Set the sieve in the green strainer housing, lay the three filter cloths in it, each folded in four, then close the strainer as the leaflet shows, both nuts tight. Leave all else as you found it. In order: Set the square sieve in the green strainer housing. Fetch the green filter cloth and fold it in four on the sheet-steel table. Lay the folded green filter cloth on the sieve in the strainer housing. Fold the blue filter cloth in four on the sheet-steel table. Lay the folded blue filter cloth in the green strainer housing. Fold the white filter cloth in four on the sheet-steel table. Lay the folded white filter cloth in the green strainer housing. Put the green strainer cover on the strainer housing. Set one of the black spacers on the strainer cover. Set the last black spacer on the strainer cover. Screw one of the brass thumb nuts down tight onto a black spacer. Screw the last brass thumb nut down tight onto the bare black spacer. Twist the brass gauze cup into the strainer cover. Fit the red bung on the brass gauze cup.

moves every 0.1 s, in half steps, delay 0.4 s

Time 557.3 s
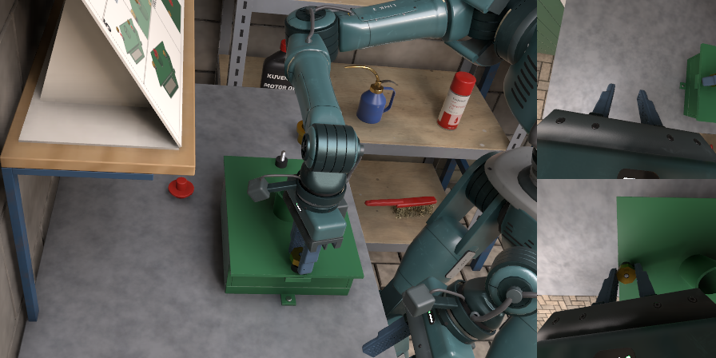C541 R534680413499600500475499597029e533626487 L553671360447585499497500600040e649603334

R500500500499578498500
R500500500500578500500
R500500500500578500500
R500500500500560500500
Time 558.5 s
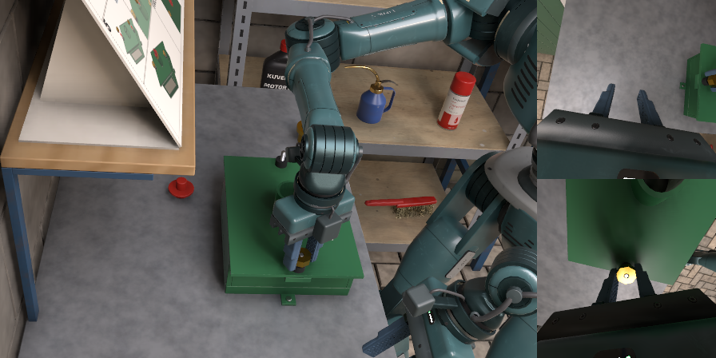C541 R534680413500600501584500555029e534630486 L553671360447585499497500600040e649603334

hold
R500500500500474500500
R500500500500426500500
R500500500500394500500
R498500501500384500500
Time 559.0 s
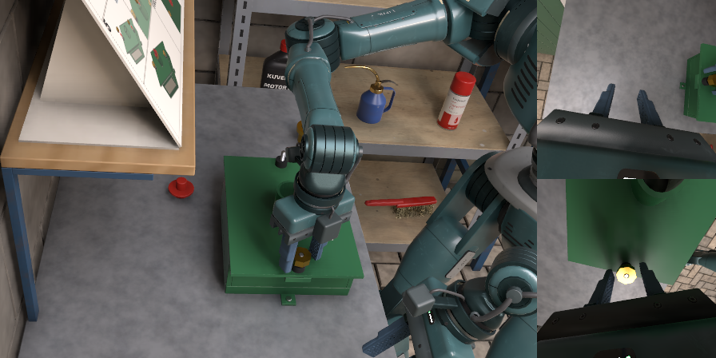C541 R534680413500600501584500555045e534630486 L553671360447585499497500600040e649603334

R500500500500382500500
R500500500498382501500
R500500500498382501500
R500500500501384502500
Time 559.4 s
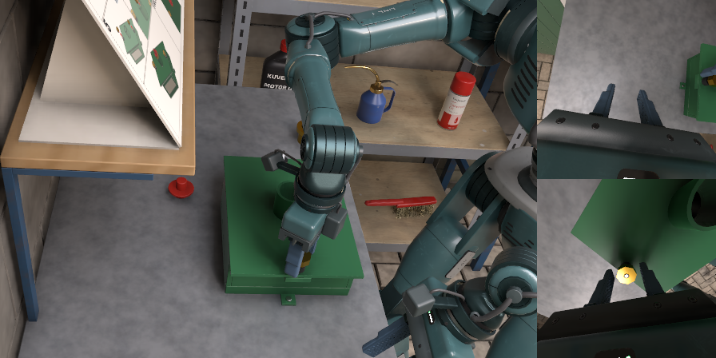C541 R534680413499600501539500592045e534628487 L553671360447585499497500600040e649603334

R499500498501384502500
R499500498500382500500
R500500500500384500500
R501500502500384500500
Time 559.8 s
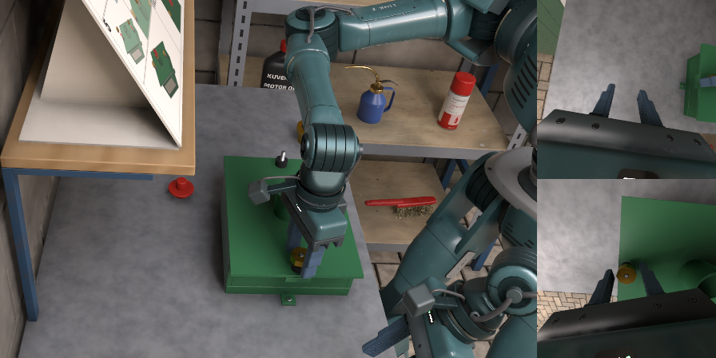C541 R534680413499600500452500588045e533626488 L553671360447585499497500600040e649603334

R501500502500382500500
R500500500500382500500
R499500498500410500500
R502500499500458500500
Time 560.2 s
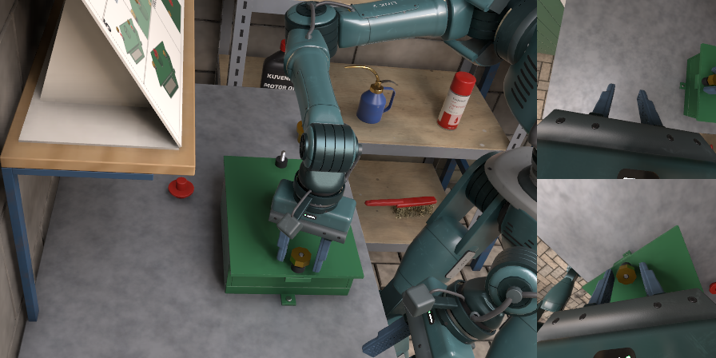C541 R534680412499600499402500517045e532624488 L553671360447585499497500600040e649603334

R503500500500490500500
hold
R498500501500500500500
hold
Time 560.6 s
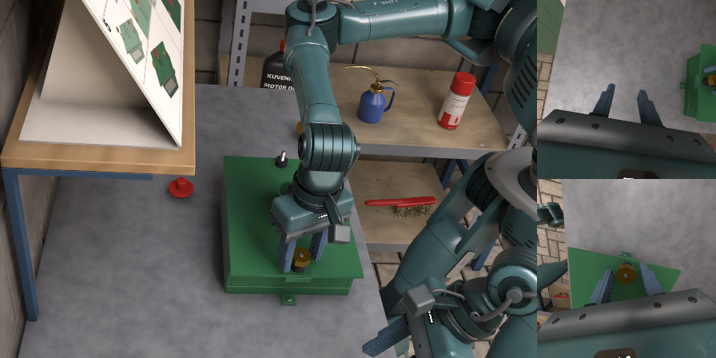C541 R534680412500600499415500447045e532622488 L553671360447585499497500600040e649603334

hold
hold
R500500500500500500495
hold
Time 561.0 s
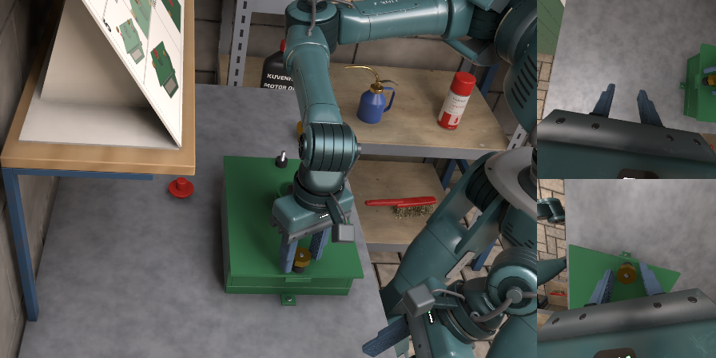C541 R534680413500600499416500445045e532622488 L553671360447585499497500600040e649603334

R500500500500500500495
hold
R500500500500500500495
hold
R500500500500500500495
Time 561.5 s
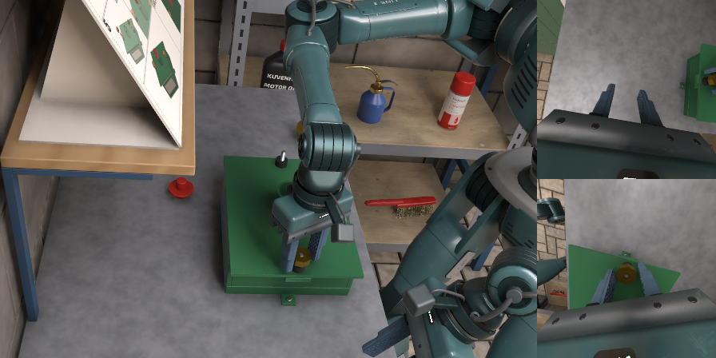C541 R534680413500600499416500445040e532622488 L553671360447585499497500600040e649603334

hold
R500500500500500500495
hold
hold
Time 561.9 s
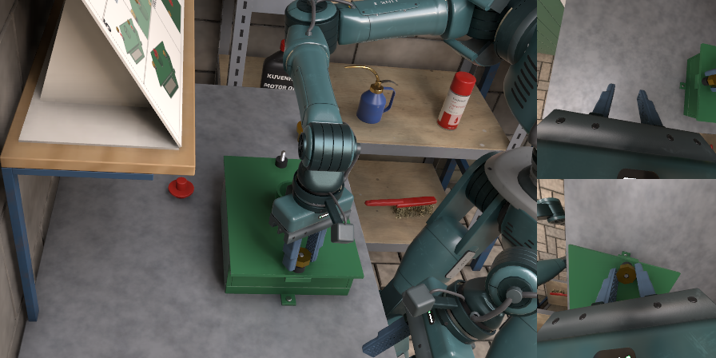C541 R534680413500600499416500445030e532622488 L553671360447585499497500600040e649603334

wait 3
R500500500500518500500
R500500500500550500500
R500500500500572500500
R500500500500576500500
R500500500500578500500
R502500499500578500500
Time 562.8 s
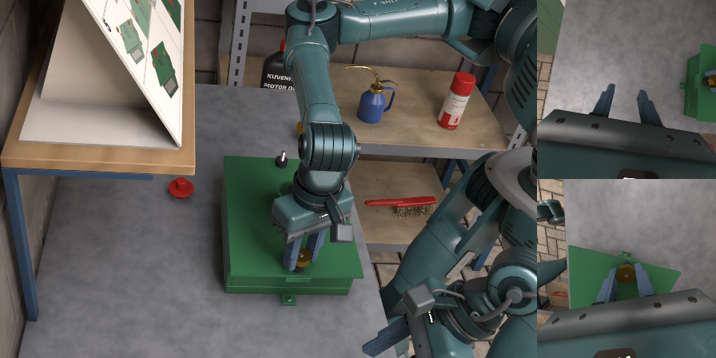C541 R534680413500600499415500447029e532622488 L553671360447585499497500600040e649603334

R502500499500578500500
R500500500500578500500
R500500500499578498500
R500500500499578498500
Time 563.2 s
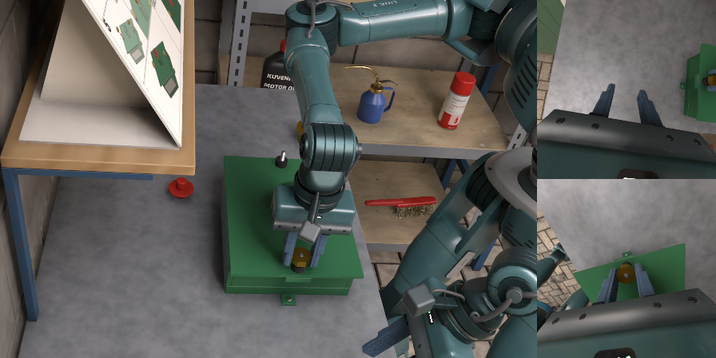C541 R534680413500600499400500504029e532623488 L553671360447585499497500600040e649603334

R500500500500578500500
R502500499500578500500
R502500499500578500500
R500500500500578500500
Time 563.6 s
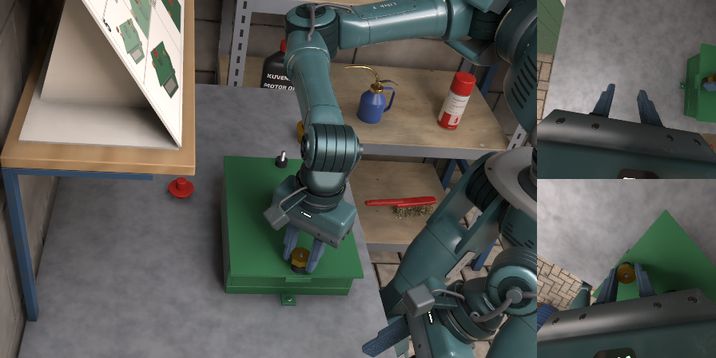C541 R534680413499600499420500560029e533625488 L553671360447585499497500600040e649603334

R500500500500578500500
R500500500499578498500
R500500500499578498500
R500500500500578500500
